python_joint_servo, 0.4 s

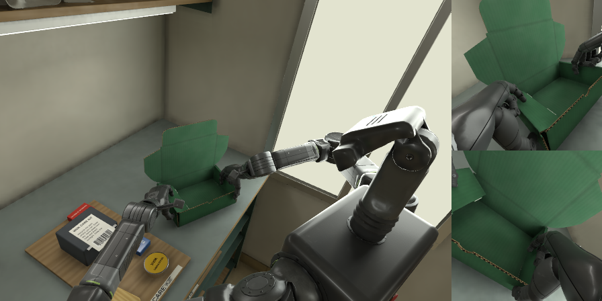R joints 81 39 -91 117 41 -78 87, 469 -98 902, 2 6 -100, 100 -3 2, 47, tips 14 4 124, 14 90 124, 6 44 74, -10 40 66, -22 39 60. L joints 55 57 -66 108 69 -29 29, 496 124 913, 6 -52 -85, -88 38 -30, 40, tips 10 -10 119, 15 -87 123, 6 -44 74, -10 -40 66, -21 -39 60. Torso joints 289. Base. Camera -60 447 1621, 59 -56 -58, -60 -79 14
right.servo_j([1.416, 0.683, -1.593, 2.046, 0.713, -1.369, 1.510])
right.gripper.move(0.047)
right.move_thumb(0.014, 0.004, 0.124)
right.move_index(0.014, 0.090, 0.124)
right.move_middle(0.006, 0.044, 0.074)
right.move_ring(-0.010, 0.040, 0.066)
right.move_little(-0.022, 0.039, 0.060)
left.servo_j([0.968, 0.987, -1.155, 1.889, 1.212, -0.502, 0.511])
left.gripper.move(0.040)
left.move_thumb(0.010, -0.010, 0.119)
left.move_index(0.015, -0.087, 0.123)
left.move_middle(0.006, -0.044, 0.074)
left.move_ring(-0.010, -0.040, 0.066)
left.move_little(-0.021, -0.039, 0.060)
torso.move(0.289)
base.move(0.000, 0.000, 0.000)

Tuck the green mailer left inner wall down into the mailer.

right.servo_j([1.404, 0.681, -1.599, 2.026, 0.732, -1.352, 1.498])
right.gripper.move(0.045)
right.move_thumb(0.013, 0.006, 0.124)
right.move_index(0.014, 0.089, 0.124)
right.move_middle(0.006, 0.044, 0.075)
right.move_little(-0.021, 0.039, 0.060)
left.servo_j([0.990, 0.958, -1.163, 1.869, 1.189, -0.550, 0.529])
left.gripper.move(0.035)
left.move_thumb(0.012, -0.013, 0.119)
left.move_index(0.014, -0.083, 0.122)
